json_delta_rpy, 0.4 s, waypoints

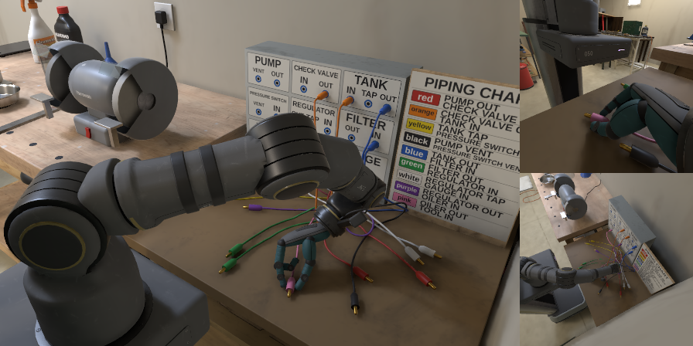R 339 -135 11, -61 -23 -76, -42 91 6, 7, tips 16 24 105, 13 51 105, 6 37 62. Base. Camera -118 -407 550, 69 51 -51, 59 -81 -1

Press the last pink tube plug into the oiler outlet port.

{"arm": {"position": {"x": -0.4, "y": 0.1, "z": -2.6}, "rotation": {"roll": 0.3, "pitch": 0.0, "yaw": 0.0}, "grip": 0.00, "thumb": {"thumb_x": -3.0, "thumb_y": 9.3, "thumb_z": -2.6}, "index": {"index_x": 1.1, "index_y": -9.2, "index_z": -2.5}, "middle": {"middle_x": 0.0, "middle_y": 0.0, "middle_z": 0.1}}, "base": {"forward": 0.1, "left": 0.0, "turn_left": 0.0}}
